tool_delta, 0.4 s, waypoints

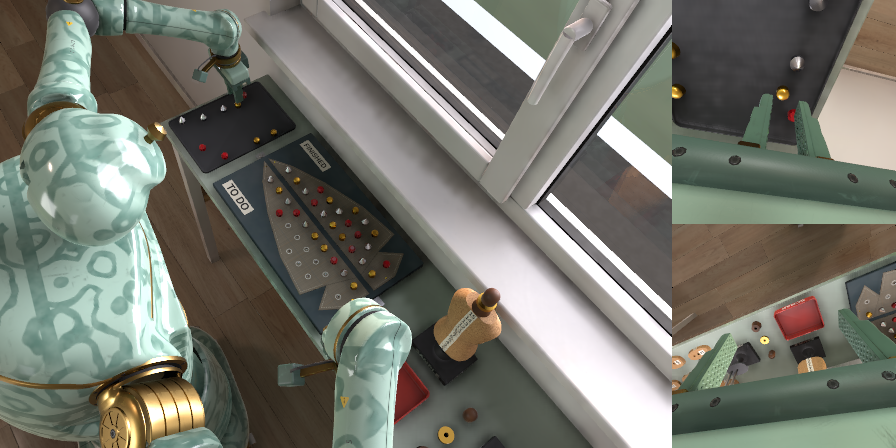R 74 753 168, 0 100 0, -44 0 90, 110. L -181 1014 947, 5 100 5, -59 -1 81, 25. Base. Camera 1847, 6 87 49, 100 -7 0

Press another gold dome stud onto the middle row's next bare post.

R500500500 L500499532500500500500 B500500500
